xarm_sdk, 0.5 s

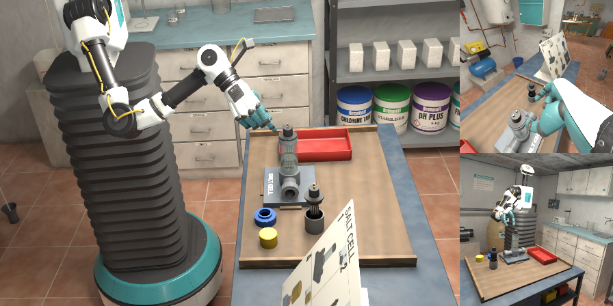R 505 -492 254, 57 5 -82, 11 -99 2, 28, tips 15 17 124, 15 77 125, 6 43 75, -10 40 66, -21 39 60. Base. Camera 439 -1656 949, -3 83 -56, 99 -2 -10
arm.set_servo_cartesian([504.5, -491.6, 253.9, 178.6, -35.1, 7.2])
arm.set_gripper_position(245)
arm.move_thumb(15.0, 17.4, 124.0)
arm.move_index(15.3, 76.5, 125.1)
arm.move_middle(6.1, 43.5, 74.6)
arm.move_ring(-9.6, 39.9, 66.4)
arm.move_little(-21.4, 38.8, 60.0)
base.move(0.0, 0.0, 0.0)

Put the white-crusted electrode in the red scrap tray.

arm.set_servo_cartesian([535.8, -472.7, 228.2, 179.7, -36.9, 3.5])
arm.set_gripper_position(248)
arm.move_thumb(15.2, 16.9, 124.0)
arm.move_index(15.3, 76.8, 125.1)
arm.move_middle(6.1, 43.5, 74.7)
arm.move_ring(-9.6, 39.9, 66.5)
arm.move_little(-21.2, 38.8, 60.2)
base.move(0.0, 0.2, 0.0)
